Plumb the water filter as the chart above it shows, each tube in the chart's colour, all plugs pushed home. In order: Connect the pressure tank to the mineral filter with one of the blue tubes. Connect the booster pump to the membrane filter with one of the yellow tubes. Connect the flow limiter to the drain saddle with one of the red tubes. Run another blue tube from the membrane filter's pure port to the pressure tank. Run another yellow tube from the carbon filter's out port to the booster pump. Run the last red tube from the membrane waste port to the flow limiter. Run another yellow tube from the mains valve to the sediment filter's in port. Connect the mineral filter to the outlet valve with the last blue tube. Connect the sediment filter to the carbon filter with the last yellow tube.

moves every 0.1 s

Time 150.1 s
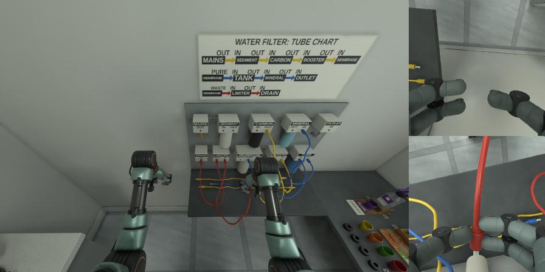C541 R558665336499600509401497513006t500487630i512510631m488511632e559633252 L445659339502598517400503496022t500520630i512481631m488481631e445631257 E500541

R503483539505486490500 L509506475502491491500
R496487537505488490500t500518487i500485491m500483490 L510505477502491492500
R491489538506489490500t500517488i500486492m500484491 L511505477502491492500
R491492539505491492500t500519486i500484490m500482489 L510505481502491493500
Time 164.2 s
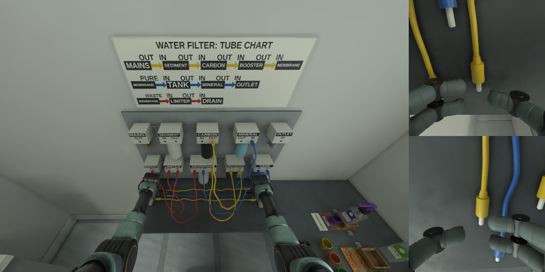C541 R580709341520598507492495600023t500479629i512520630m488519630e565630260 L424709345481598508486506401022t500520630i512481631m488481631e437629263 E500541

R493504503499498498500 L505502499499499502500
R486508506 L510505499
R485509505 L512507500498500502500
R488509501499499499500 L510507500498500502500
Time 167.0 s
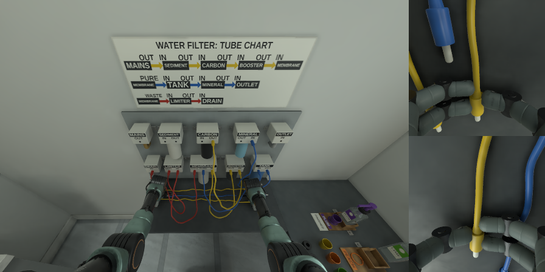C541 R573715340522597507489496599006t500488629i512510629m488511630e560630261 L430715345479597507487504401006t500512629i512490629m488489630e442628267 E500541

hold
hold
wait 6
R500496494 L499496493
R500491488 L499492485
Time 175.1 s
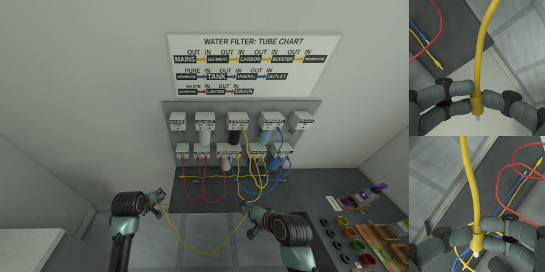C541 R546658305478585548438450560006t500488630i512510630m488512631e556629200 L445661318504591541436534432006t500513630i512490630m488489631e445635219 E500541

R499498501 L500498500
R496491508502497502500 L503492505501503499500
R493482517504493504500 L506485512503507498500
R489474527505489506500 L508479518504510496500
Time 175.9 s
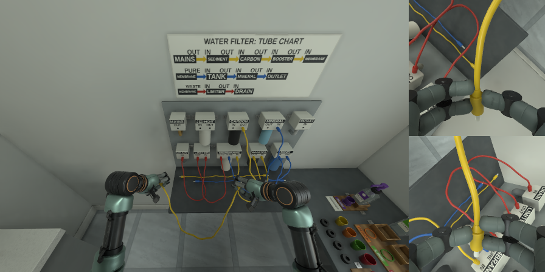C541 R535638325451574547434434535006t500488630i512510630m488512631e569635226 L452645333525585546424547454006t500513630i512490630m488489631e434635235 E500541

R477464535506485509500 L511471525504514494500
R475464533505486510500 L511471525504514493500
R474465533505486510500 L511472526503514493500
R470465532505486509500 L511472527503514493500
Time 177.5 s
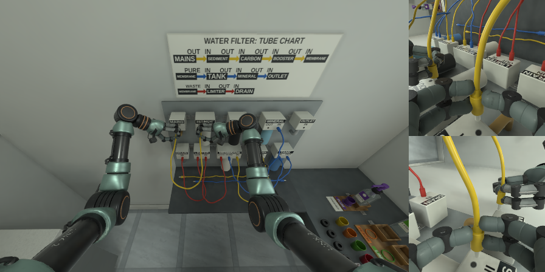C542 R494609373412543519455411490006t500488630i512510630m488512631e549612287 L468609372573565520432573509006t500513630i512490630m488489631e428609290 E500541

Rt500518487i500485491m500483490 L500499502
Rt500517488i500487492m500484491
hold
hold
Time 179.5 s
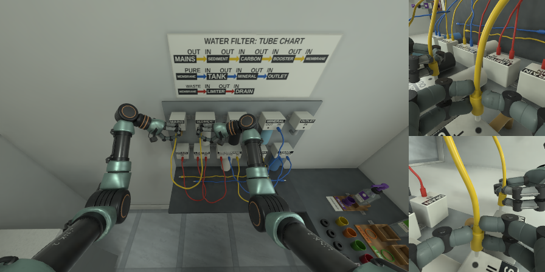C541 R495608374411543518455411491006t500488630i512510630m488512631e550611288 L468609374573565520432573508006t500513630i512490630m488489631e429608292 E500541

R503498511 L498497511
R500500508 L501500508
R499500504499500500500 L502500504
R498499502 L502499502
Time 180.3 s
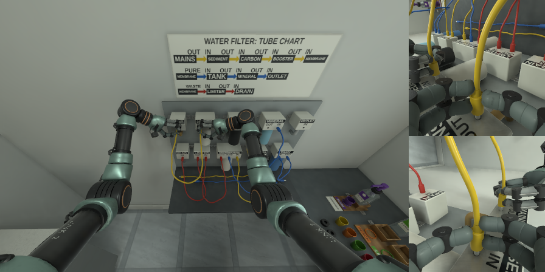C541 R494608380411543515456411494006t500488630i512510630m488512631e551605294 L468609380573566519432573508006t500513630i512490630m488489631e430603296 E500541

R500499506t500519486i500485490m500483489 Lt500481486i500515491m500518489
Rt500521484i500483489m500481488 Lt500479484i500516489m500519488
Rt500523482i500481488m500479487 Lt500477482i500518488m500521486
hold
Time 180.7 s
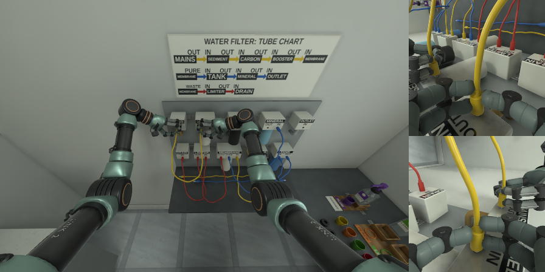C541 R494608381411543516456411494006t500488630i512510630m488512631e551604295 L468609381573566519432573508006t500513630i512490630m488489631e430602297 E500541

hold
hold
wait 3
R501499504 L500499504
R501499507 L500499507
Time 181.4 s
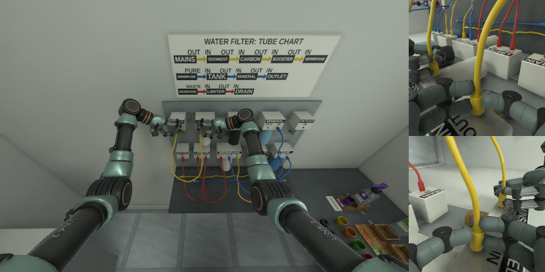C541 R494608382411543515456411494006t500488630i512510630m488512631e551603296 L468609382573566519432573508006t500513630i512490630m488489631e430601298 E500541

R501499511 L500499511
R501499515 L500499516
R501499518 L500499519
R501499520 L500499519500500500500
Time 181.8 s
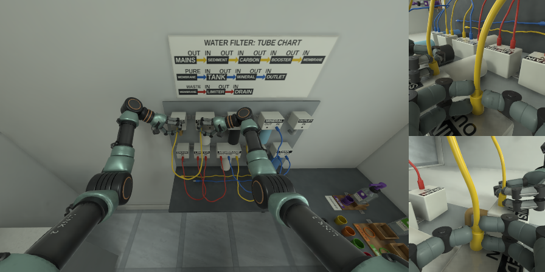C541 R494609386411543515456411494006t500488630i512510630m488511631e552600302 L468609386573566518432573508006t500513630i512490630m488489631e431598303 E500541

R500500517 L500499517
hold
hold
hold
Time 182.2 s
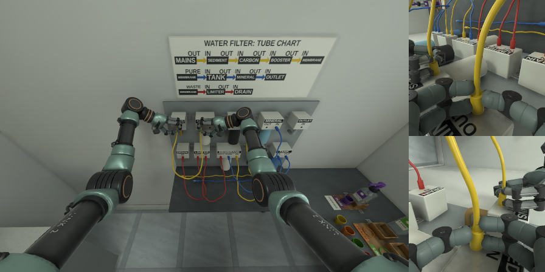C541 R494609387411543515456411494006t500488630i512510630m488511631e552598303 L468609387573566518432573508006t500513630i512490630m488489631e431597305 E500541

hold
hold
R501499510 L500499511
R501499505 L500499505
R500499501 L500499502
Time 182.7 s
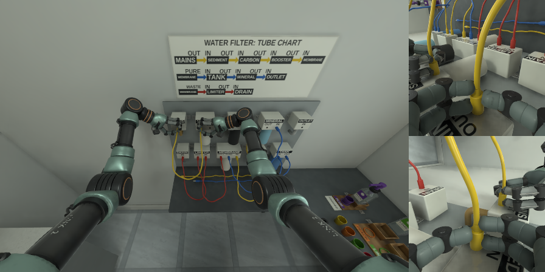C541 R494609385411543516456411494006t500488630i512510630m488511632e552600300 L468609385573566519432573508006t500513630i512490630m488489631e431599301 E500541

R500498499 L500499500m500521487
Rt500517487i500488492m500486490 L500499500t500484488i500512493m500514491
Rt500504495i500500497m500498496 Lt500497496i500500498m500502496
Rt500494499i500508500m500506499 Lt500506499i500492500m500493499
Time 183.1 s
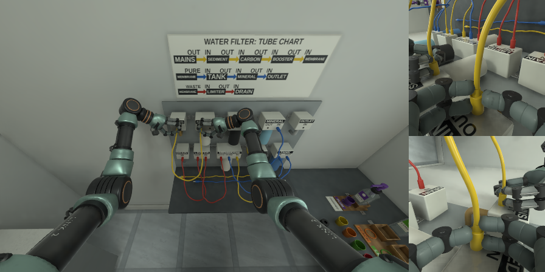C541 R494608383411543516456411494007t500487630i512510630m488512631e551602297 L468609383573566519432573508007t500513629i512490630m488489631e430600298 E500541

Rt500492500i500509501m500508500 Lt500508500i500491500m500492499
R501498499t500492501i500509501m500508500 Lt500508501i500491501m500492500
Ri500504500m500504500 Lt500504501i500496501m500496501
Rt500499500i500501500m500501500 L501498496m500499501
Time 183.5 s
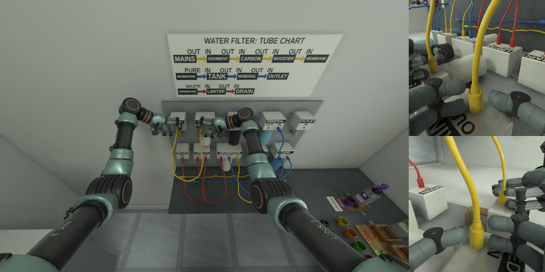C542 R494608382411543516456411494023t500479630i512519630m488519630e551602295 L468609382573566519432573508024t500521629i512480630m488481630e430600297 E500541

R501498495t500501500 L500497495t500499500i500501500
R504496490 L497495490
R509494483 L494493483
R513491473 L490490473
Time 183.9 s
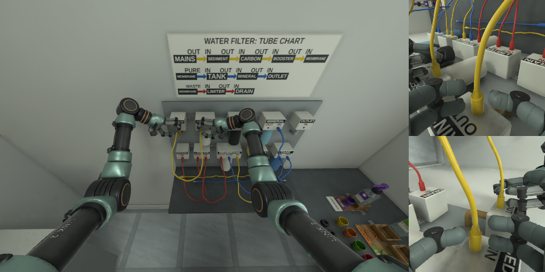C542 R496607379411543516456411494022t500480630i512519630m488519630e552605293 L466607379573566519432573508022t500520629i512481631m488481631e428602295 E500541

R517490463 L489489463
R522495457500502498500 L489496456500497501500
R527503455500505496500 L492505453499495502500m500501500
R532511455500507496500m500499500 L494513454499493503500
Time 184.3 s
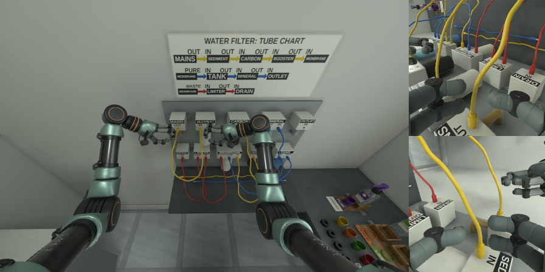C542 R505606363413546520453412496022t500480630i512519630m488519630e556618281 L462606362571567522431572505022t500520629i512481631m488481631e421613284 E500541

R534516458499508495500 L496517458499492504500
R535519460499509494500 L497520460499491504500
R534520463499509494500 L497520462498491504500
R534522463498509494500 L495523461498491504500
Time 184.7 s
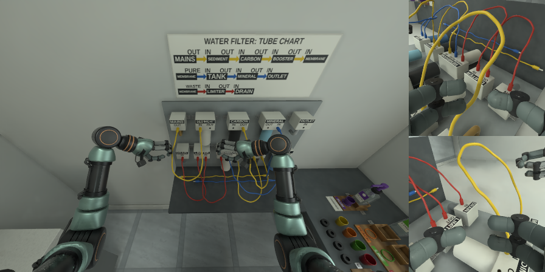C541 R520614346421553530445416503022t500480630i512519630m488518630e568629263 L460615346563571530426567494022t500520629i512481631m488482631e414623267 E500541

R534523463498510494500 L493524460499490504500
R535523463498510494500 L489527459499489504500
R534523464497510494500 L487528459498489504500
R534525466497511494500 L484531459498489505500
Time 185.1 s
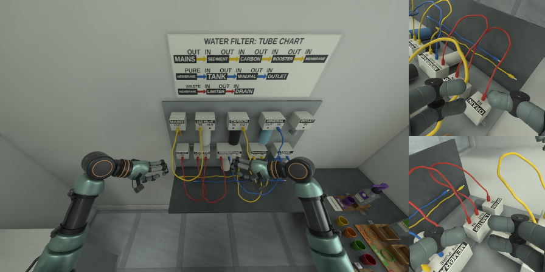C541 R534624332431561539439422515022t500480630i512519630m488518630e590629242 L455627329553576538424563481022t500520629i512481631m488482631e402625244 E500541

R533525469497512494500 L481532460498488505500
R532525472496511494500 L479534461498488504500
R530524474496511494500 L478534463499489504500
R529524476496511494500 L476533464499489504500
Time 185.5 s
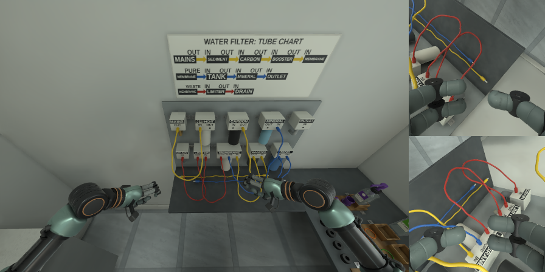C541 R548635320444569547437429530022t500480630i512519630m488518630e615613224 L446641314541580544425557467022t500520629i512481631m488482631e382609221 E500541

R528523478496511495500 L475533465498489504500
R525520481496510496500 L478530469498490504500
R521518484496508496500 L480527473498491503500
R517515488497507496500 L483522478499492503500
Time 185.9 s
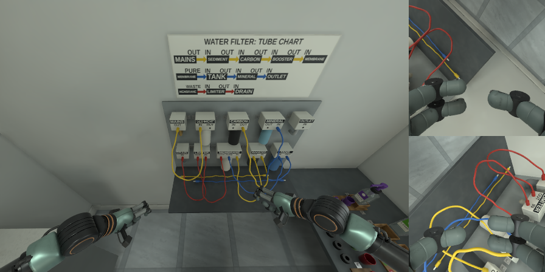C541 R559645312456575549437435543022t500480630i512519630m488518630e632588220 L436654301530583548428552454022t500520629i512481630m488482631e368585216 E500541

R513511491498506497500 L486517483499494502500
R507506494 L492509490
L496503495
L499500499
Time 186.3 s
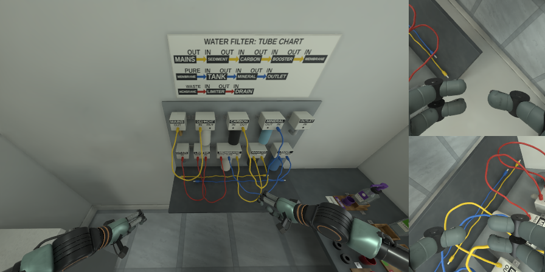C541 R563648309461577550438437547022t500480630i512519630m488518630e635581222 L432659296526584548430551450022t500520629i512481630m488482631e365578217 E500541

R500499499499500500500
hold
hold
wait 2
R500499500
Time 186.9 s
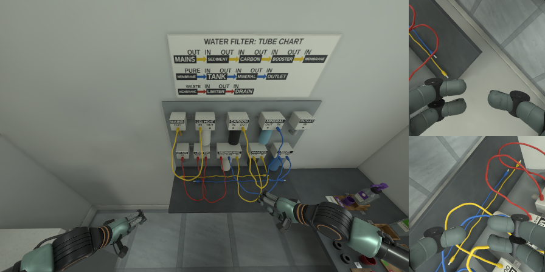C541 R563648309461577549438438548022t500480630i512519630m488518630e635581222 L432659296526584548429550450022t500520629i512481630m488482631e365578217 E500541

R499499500 L499499499
hold
hold
hold
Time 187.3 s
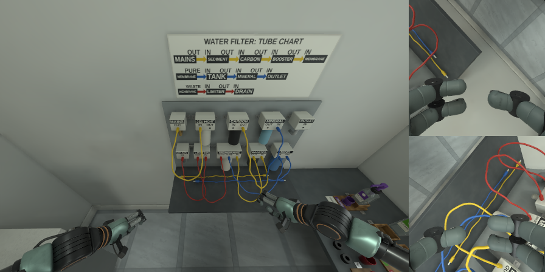C541 R563648309461577549438438548022t500480630i512519630m488518630e635583221 L432659296526584548429550450022t500520629i512481630m488482631e364577218 E500541

B502497500
B506489500
B512476500
B519464500
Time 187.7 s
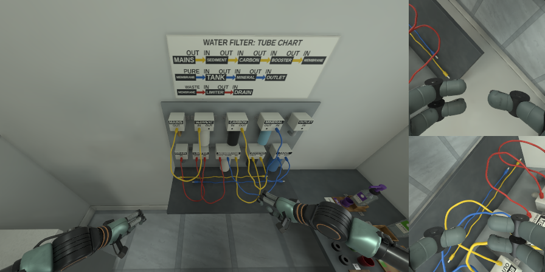C541 R564647310461578550438438548022t500480630i512519630m488518630e637583222 L433660297526583549430551450022t500520629i512481630m488482631e367577220 E500541

B524454500
B527449500
B528445500
B529445500
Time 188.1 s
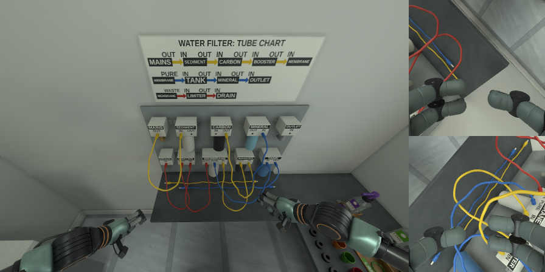C541 R563648309461577549438438548022t500480630i512519630m488518630e634582221 L432659296525584548429550450022t500520629i512481630m488482631e364577218 E500541

B526450500
B523456500
B518465500
B513476500
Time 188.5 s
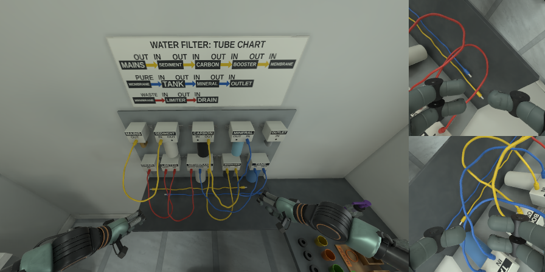C541 R562648309460577549438438548022t500480630i512519630m488518630e633582220 L431659296525584548429550450022t500520629i512481630m488482631e363577218 E500541

B507488500
hold
L495500497
hold
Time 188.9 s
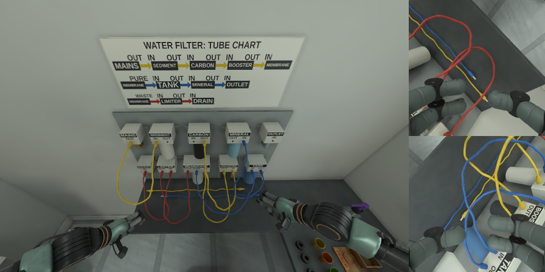C541 R562648309460577549438438548022t500480630i512519630m488518630e634583221 L432660296525584548429550450022t500520629i512481630m488482631e364577218 E500541

hold
hold
hold
hold
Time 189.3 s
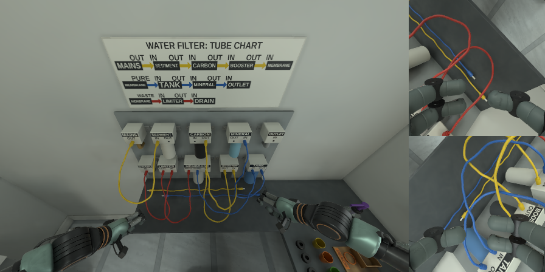C541 R562648309461577549438438548022t500480630i512519630m488518630e634583221 L432659296526584548430550450022t500520629i512481630m488482631e365577218 E500541

hold
hold
R502508490499504498500 L491508495498496501500
R506519482497508496500 L483518492496492502500
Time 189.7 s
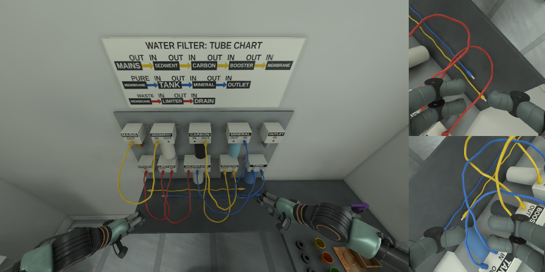C541 R563650308463578550438439550022t500480630i512519630m488518630e634583219 L431661295524585548430549448022t500520629i512481630m488482631e366578216 E500541

R510527476495511495500 L476526490495488503500
R514533472494513494500 L471531489494486504500
R518537473492515493500 L469533491493484504500
R522540477491516493500 L468535493491483504500
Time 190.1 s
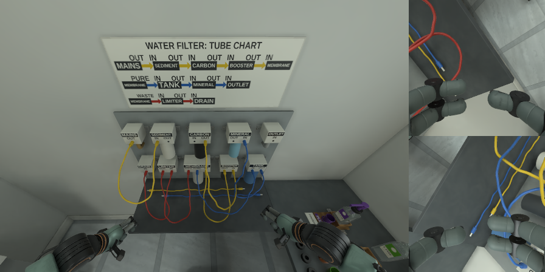C541 R569664298479585548445449566022t500480630i512519630m488518630e622597204 L418674292511589544440541431022t500520629i512481630m488482631e373589206 E500541

R525539484491516494500 L471534497491484503500
R529539490491516495500 L473533502492484502500
R534538499490516495500 L477530507492483501500
R538537506490516496500 L480527511493484501500
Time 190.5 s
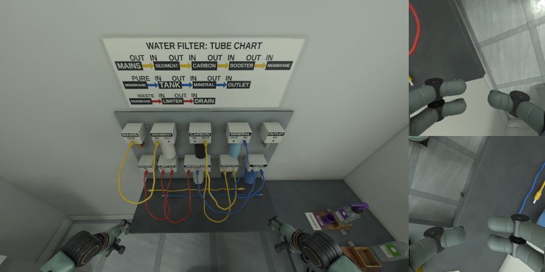C541 R582681293496592539459463583022t500480630i512519630m488518630e610608198 L407688292499594533459529414022t500520629i512481630m488482631e385605203 E500541

R538534514491514497500 L485524515494486501500
R539531520492513498500 L487521519494487500500
R537529527492513498500 L489519526495488500500
R534527534493512498500 L490518532495489500500
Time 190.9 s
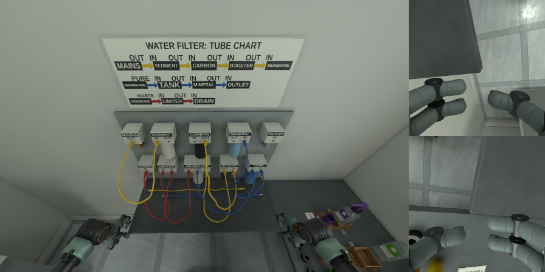C541 R599695301506596526477476594022t500480630i512519630m488518630e605618210 L400698300493597524477521405022t500520629i512481630m488482631e396619211 E500541

R527523540494509499500 L493516539496491500500
R521519546495507499500 L495514545497492500500
R512514550497505500500 L498510550498495500500
R505509552499503500500 L501507552499497500500
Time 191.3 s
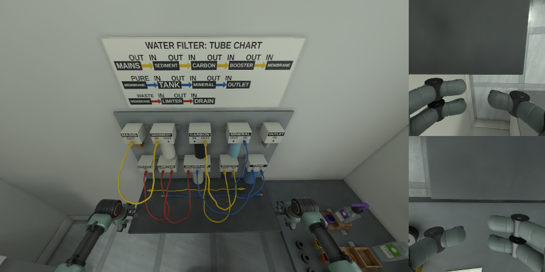C541 R608704319508598518487483598022t500480630i512519630m488518630e596627232 L398705318491598517488516402022t500520629i512481630m488482631e407628231 E500541

R498506553 L506505553
R493504551500501499500 L514504551
R487503543 L526503544
R483503535 L536503536501500500500
